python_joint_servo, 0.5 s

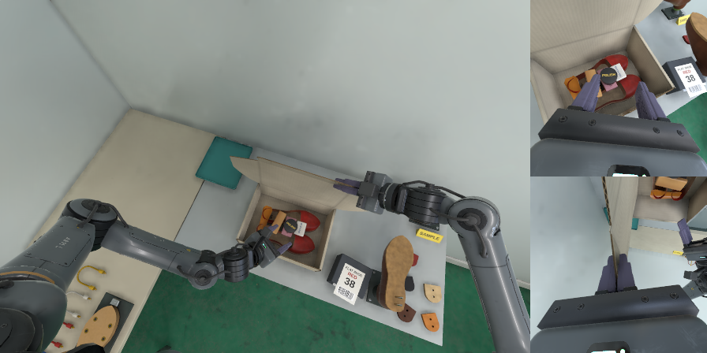R joints 32 38 -33 97 -64 -5 15, 522 -92 1179, 23 76 -60, -93 -1 -36, 6. L joints 33 37 -105 108 33 -43 -135, 360 20 998, 64 -43 -64, -55 -83 0, 61. Torso joints 681. Base. Head 20 66. Camera 216 20 1791, 38 14 -91, 34 -94 0
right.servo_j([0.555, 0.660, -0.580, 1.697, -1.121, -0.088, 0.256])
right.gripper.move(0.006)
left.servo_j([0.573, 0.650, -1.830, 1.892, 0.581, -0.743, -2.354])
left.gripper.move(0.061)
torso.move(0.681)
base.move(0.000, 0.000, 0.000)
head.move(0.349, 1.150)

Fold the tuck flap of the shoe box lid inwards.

right.servo_j([0.422, 0.709, -0.550, 1.818, -0.964, -0.133, 0.121])
right.gripper.move(0.000)
